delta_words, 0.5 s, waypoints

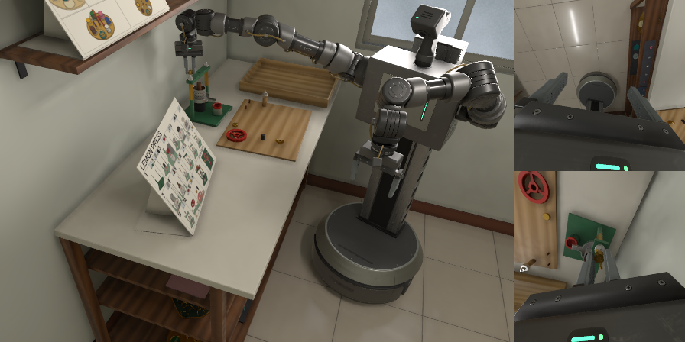R -240 761 1623, 1 100 1, -98 1 -19, 17. L 380 767 931, 0 100 0, -79 0 61, 110. Base. Camera 1001, 3 62 78, 100 -5 0

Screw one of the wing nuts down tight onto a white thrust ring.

R left 1 down 15 tipleft 1 close 17 L right 0 B500500500
